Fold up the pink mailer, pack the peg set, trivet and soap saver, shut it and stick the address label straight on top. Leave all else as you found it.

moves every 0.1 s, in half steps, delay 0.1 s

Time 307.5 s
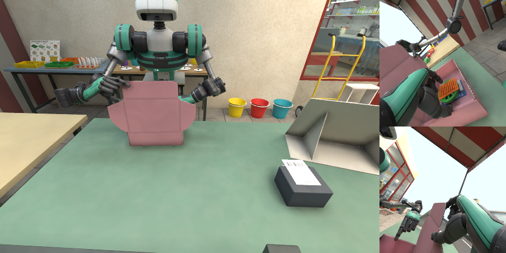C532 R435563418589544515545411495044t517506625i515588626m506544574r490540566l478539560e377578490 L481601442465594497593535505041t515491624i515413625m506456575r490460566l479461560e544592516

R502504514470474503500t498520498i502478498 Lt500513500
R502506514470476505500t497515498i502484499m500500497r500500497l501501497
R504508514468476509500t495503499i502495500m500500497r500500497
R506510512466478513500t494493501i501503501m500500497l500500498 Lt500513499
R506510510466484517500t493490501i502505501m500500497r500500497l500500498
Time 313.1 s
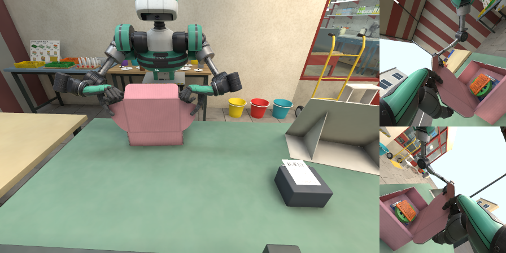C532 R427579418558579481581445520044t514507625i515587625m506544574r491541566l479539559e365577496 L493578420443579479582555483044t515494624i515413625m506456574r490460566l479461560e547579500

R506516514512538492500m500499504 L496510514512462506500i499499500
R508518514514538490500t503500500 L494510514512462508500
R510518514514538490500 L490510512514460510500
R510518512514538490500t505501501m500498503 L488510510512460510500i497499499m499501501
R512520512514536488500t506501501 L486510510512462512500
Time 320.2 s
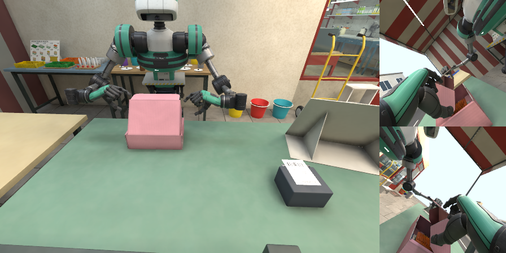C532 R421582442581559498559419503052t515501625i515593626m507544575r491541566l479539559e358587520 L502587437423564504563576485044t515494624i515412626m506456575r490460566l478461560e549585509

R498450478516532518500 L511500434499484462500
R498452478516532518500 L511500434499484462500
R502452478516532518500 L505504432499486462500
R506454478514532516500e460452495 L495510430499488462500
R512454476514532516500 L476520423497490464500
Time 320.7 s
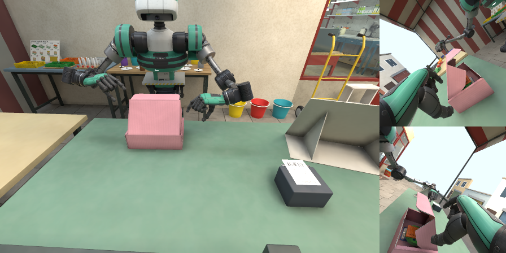C532 R420570436567573487569432474052t515501625i515593626m507544575r491541566l479539559e349579521 L506588420448586497586551494044t515494624i515412626m506456575r490460566l478461560e551574497

R518458476516532518500 L456532423495492466500
R536462477516532518500 L429538433495494470500
R556468477514532518500 L413540450497496474500
R580476480512530516500 L398536476500498480500
R598484482510528514500 L394532496502500484500
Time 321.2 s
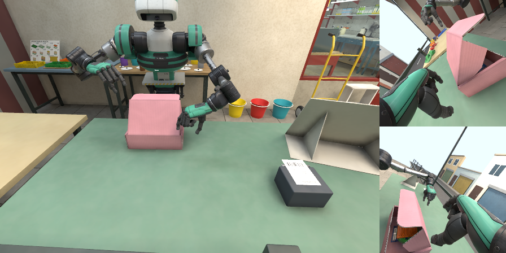C532 R427560430551584482568448448052t515501625i515593626m507544575r491541566l479539559e343566513 L494596402474596493597526499044t515493624i515412626m506456575r490460566l478461560e538565484

R612492484510526512500 L402530506504500490500
R614494484508524512500 L422532510504500492500
R616494484508522512500 L452546513
R608494486508522510500 L476554513500500498500
R572496491506514508500 L492538510
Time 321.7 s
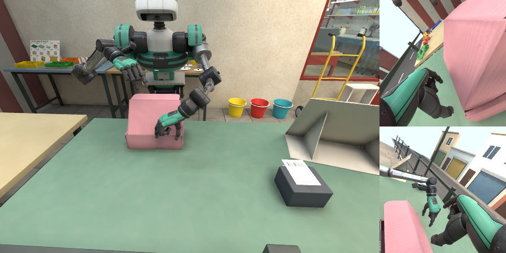C532 R454558426537591482560462430052t515501625i515593626m507544575r491541566l479539559e359565491 L473605403484599497599516500044t515493624i515412626m506456575r490460566l478461560e527567481

R530498499502506504500
R504500500
L498498500
hold
hold
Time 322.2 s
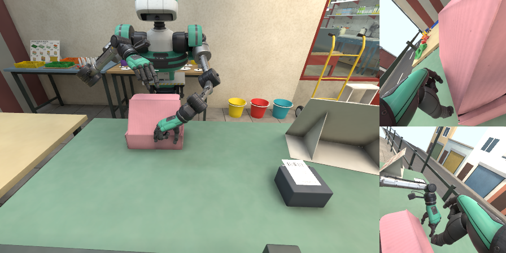C532 R463557425532593482557466425052t515501625i515593626m507544575r491541566l479539559e367565485 L472610404484599496599516500044t515493624i515412626m506456575r490460566l478461560e527569482

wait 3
R500500502
R500500502
hold
hold
R502508516 L498500506
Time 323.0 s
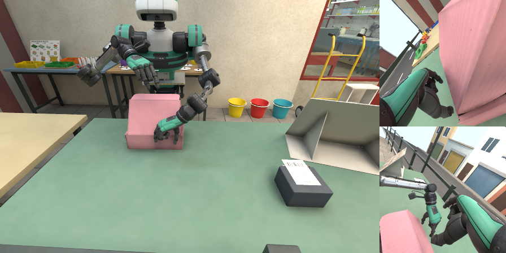C532 R463558425532593482557466425052t515501625i515593626m507544575r491541566l479539559e367565485 L472610404484599496599516500044t515493624i515412626m506456575r490460566l478461560e527569482

R503518532 L498500512
R505526540 L498500516e516508508
R505524540 L500500514
R505524540 L498498514
R503524538 L498500512
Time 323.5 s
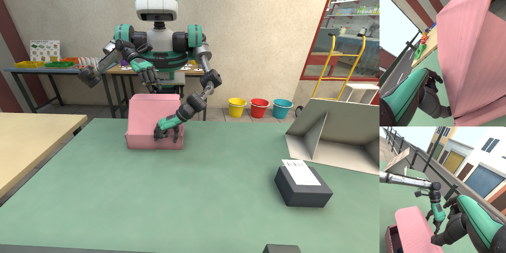C532 R464563433532593482557466425052t515501625i515593626m507544575r491541566l479539559e365568488 L471610407484599496599516500044t515493624i515412626m506456575r490460566l478461560e529571484

R503526538 L498500508
R505526538
R503530530 Lt501500500
R504534522
R502540514
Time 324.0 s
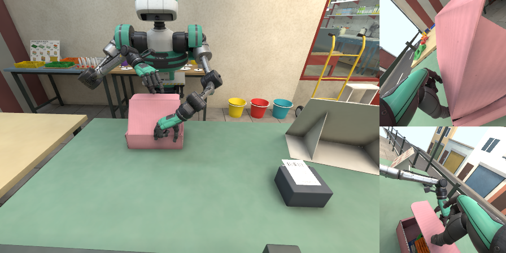C532 R465570442532593482557466425052t515501625i515593626m507544575r491541566l479539559e363572493 L471610408484599496599516500044t514494624i515412626m506456575r490460566l478461560e530572485

R502544510 Lt502500500
R500546506
R500544504
R500544498t500499499
R500546492
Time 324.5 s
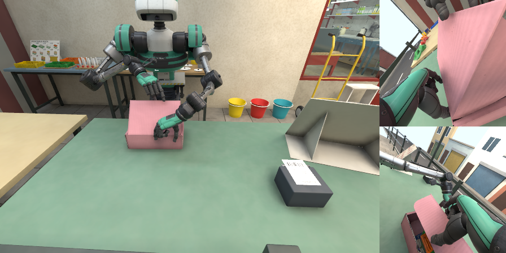C532 R465581444532593482557466425052t515501625i515593626m507544575r491541566l479539559e361576498 L471610408484599496599516500044t515494624i515412626m506456575r490460566l478461560e530572485

R500544486502500502500
R500542480506498504500
R503538474512498508500t499501500m500500499
R503540472516498512500
R500540484506498506500m499500501 Lt503499500
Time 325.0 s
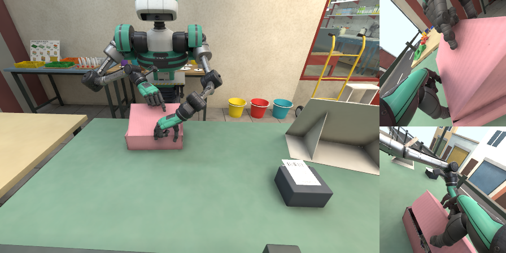C532 R465592439528595488559473424054t517499624i515593626m507543573r491541566l479539559e362578499 L471610408484599496599516500045t514495624i515413626m506456575r490460566l478461560e530572485

R498538502496500498500t497503501
R498538520490502492500t496503501m499500501
R497532528490502492500t496504501i500498500m500500501 Lt502499500
R500522522t497504500
Rt500509501i501490502m501500498r500500499l500500499
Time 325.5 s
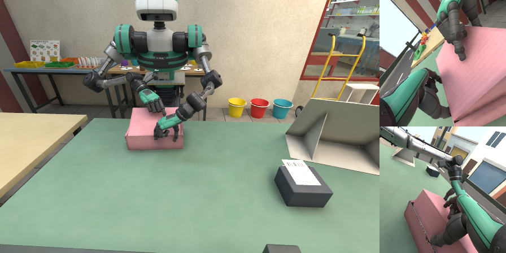C532 R465600441530594485558469424056t515499625i514596625m506544575r491541566l479539559e361581504 L471610408484599497599516500044t516494624i515412626m506456575r490460566l478461560e530572485

R502502504t502507501i501489502m500500497r500500497l500500498 Lt499500501
Rm500500497
Rt500505500i501490501m500500497r499500497l501500498 Lt499500500
R500502504502498502500t499503500i500493501r500500499l500500499
R498506510506490504500t499501500i500498500m500500501r500500501l500500501
R494510516512484510500t499499500i500501500
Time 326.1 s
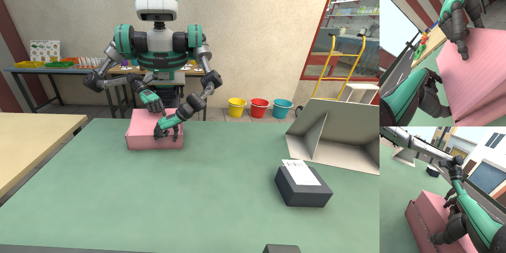C532 R465601442530594485558469424051t517503625i514594625m506544570r490540563l479539557e361581505 L471610408484599496599516500044t516493625i515412626m506456575r490460566l478461560e530572485

R496510512518486514500t500497500i501501500l500500501
R498508508522490520500i501499501
R502508504524494522500i501498501
R502508502524496522500
R502510498524496522500i501496501e533482455
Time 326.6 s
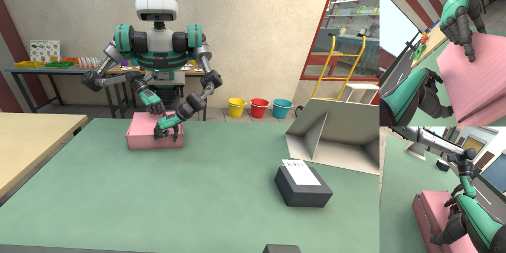C532 R464603445518598501568488427056t517501625i513600625m506544572r490540564l478539558e363577498 L471610408484599496599516500044t516493624i515412626m506456575r490460566l478461560e530572485

R502512498524494520500
R502508498516496514500
Ri502495501
hold
Ri501495501
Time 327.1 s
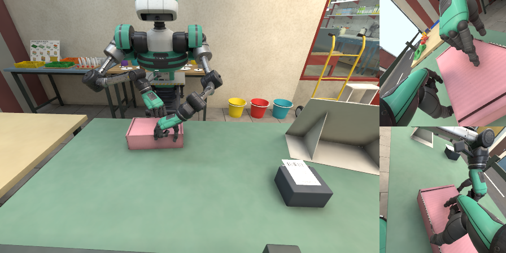C532 R464605445504599516570508429055t517501625i514599625m506544572r490541564l478539558e369574491 L471610408484599496599516500044t516493624i515412626m506456575r490460566l478461560e530572485

R500498502 L500498500
R498484502i500496501 L502488494
R496466500 L508474488
R492454498t500498500i500501500m500500501r500500501 L522450488
R492452498t499497500i500502500l500500501 L540430495
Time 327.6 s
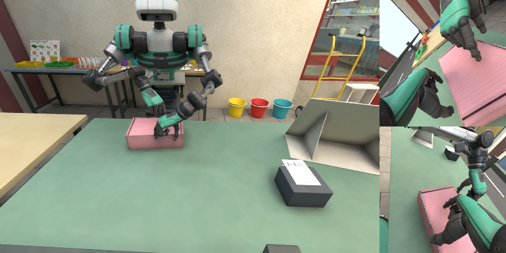C532 R463600445504599516570508429053t517500625i515594626m506544572r490540564l478539558e369573490 L472607407484599497599516500044t516493624i515412626m506456575r490460566l478461560e530571484

R490454500i500503499m500500502r500500501 L552416501
R492458500r500500501l501500501 L552418503
R494472500t499499500 L532446503
hold
L500498500
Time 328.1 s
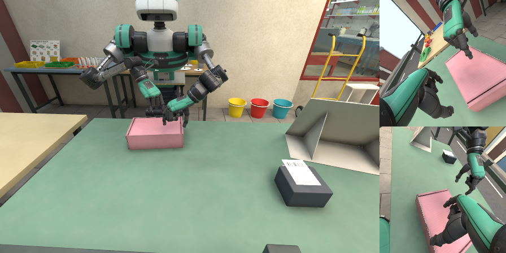C532 R461591445504599516570508429058t516497625i515597625m506544574r490540566l479539559e368570488 L482590407484599496599516500044t516494624i515412626m506456575r490460566l478461560e536565483

hold
hold
Le518482498
Le534468499
Le538460497
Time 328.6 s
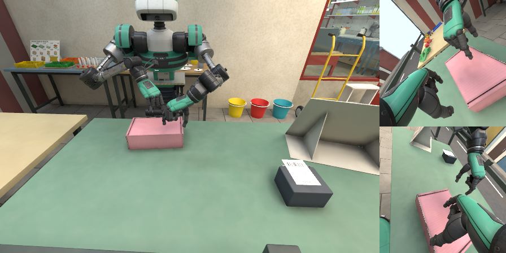C532 R461591445504599516570508429058t515497625i515597625m506544574r490540566l479539559e368570488 L482590407484599496599516500044t516494624i515412626m506456575r490460566l478461560e537564483

L502500500e534460497
Le530456497
Le526456499
Le522456498
L502498500e516456496
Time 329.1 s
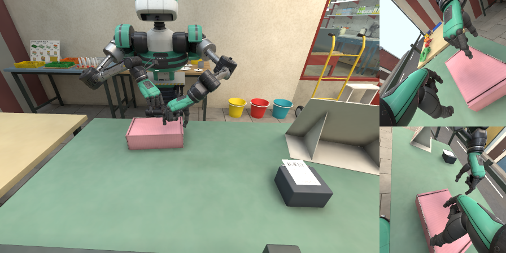C532 R461591445504599516570508429058t515497625i515597625m506544574r490540566l479539559e368570488 L482590407485599497599515500044t516494624i515412626m506456575r490460566l478461560e546553482

Le514454496
L500498500500498502500e512454496
L500500500e510454498
Le504454496
L500498500e500454496
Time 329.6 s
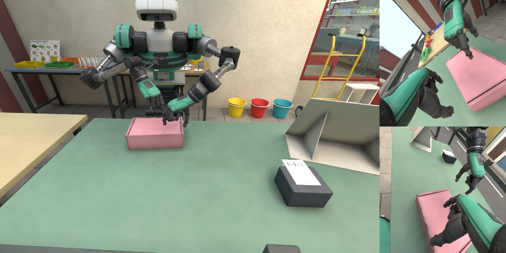C532 R461591445504599516570508429058t515497625i515597625m506544574r490540566l479539559e368570488 L482590407484599497599516500044t516494624i515412626m506456575r490460566l478461560e549542481

Le498456496
R496484504 L498500498498496502500t499496500i500503500e502466500
R484446510498500502500 L490504494492484508500t499490500i500509500
R474410515496498502500 L484504490488474516500t500489500i500511500
R468394521496496502500 L480506490486468518500t500490500i500511500
